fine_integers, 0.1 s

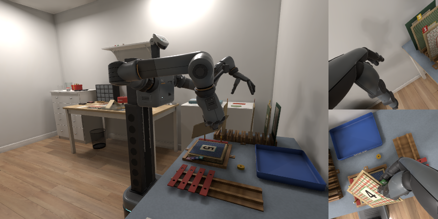R 527 -422 183, -29 75 -59, 53 -39 -75, 0, tips 17 39 123, 24 55 124, 6 54 124, -13 42 57. L 598 154 233, 0 0 -100, -100 0 0, 96, tips 17 13 122, 29 -106 123, 6 -107 125, -18 -107 121. Base. Camera 655 -1051 348, -46 87 -19, 89 46 -3
52695,-42186,18256,-20634,-7855,31,0,1674,3894,12306,2419,5482,12443,560,5425,12408,-1348,4205,5685,59843,15406,23284,22216,-22206,-5,9600,1686,1264,12196,2906,-10598,12349,560,-10690,12459,-1799,-10703,12099,0,0,0

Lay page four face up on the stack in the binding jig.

52057,-43781,16279,-20036,-6078,95,0,2057,6261,11261,2320,4192,11854,560,4282,11822,-1324,4126,5726,59843,15410,23289,22218,-22210,-13,9600,1686,1264,12196,2906,-10598,12349,560,-10689,12459,-1799,-10703,12099,0,0,3
